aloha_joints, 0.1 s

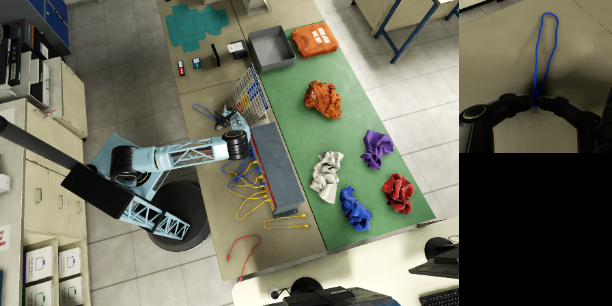R joints 56 86 44 95 -31 29 -14, 681 -79 33, 10 58 -81, 99 -1 12, 7, tips 0 -17 158, 30 125 157, 0 13 160, -30 124 157. Torso joints 739. Camera -26 -639 1659, 30 22 -93, 48 -88 -5
[0.972, 1.494, 0.774, 1.652, -0.538, 0.500, -0.236, 0.04, 0.000, -0.017, 0.158, 0.030, 0.125, 0.157, 0.000, 0.013, 0.160, -0.030, 0.124, 0.157, 0.739]

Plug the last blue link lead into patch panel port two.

[1.012, 1.445, 0.721, 1.793, -0.521, 0.332, -0.161, 0.00, 0.000, -0.010, 0.154, 0.030, 0.126, 0.155, 0.000, 0.002, 0.153, -0.030, 0.127, 0.154, 0.739]
